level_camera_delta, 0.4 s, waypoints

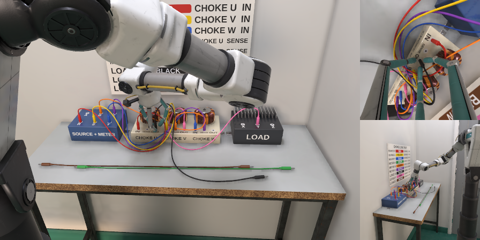R -112 551 922, 4 94 34, 8 -34 94, 22, tips 0 -19 199, 15 9 199, -14 8 199. Base. Camera 616, -2 50 87, 100 3 0

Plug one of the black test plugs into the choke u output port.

R501435483495485500506t500499500i501501500m493502501
